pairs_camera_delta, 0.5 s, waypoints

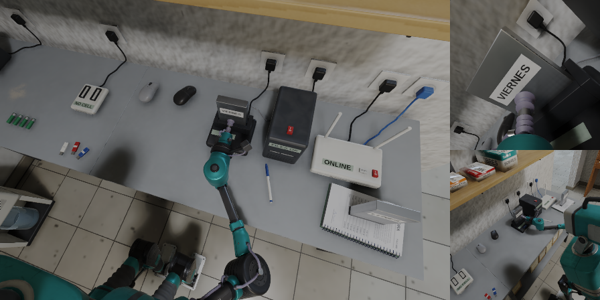R 19 -95 692, 25 -88 41, 77 43 46, 40. Camera 725, -7 -37 -93

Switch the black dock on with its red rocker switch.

position x=+22 y=+28 z=+7 rotation rx=-20.5 ry=+9.3 rz=-9.7
